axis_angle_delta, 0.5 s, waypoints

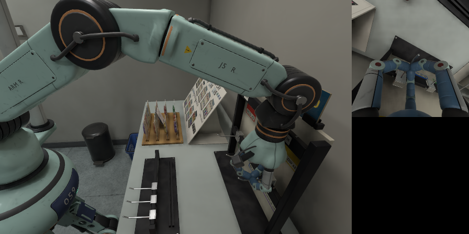R 621 -98 156, -6 1 -100, 2 100 0, 1, tips 0 -10 132, 6 4 132, -6 4 132. Base. Camera 420 -374 530, 4 85 -53, 100 -6 -2

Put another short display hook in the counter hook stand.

position: 0.7 0.1 -1.3; rotation: -0.12 -0.98 -0.16 0.1; gripper: 0.0; thumb: 0.0 0.3 -0.2; index: -0.3 -0.2 -0.2; middle: 0.3 -0.3 -0.2
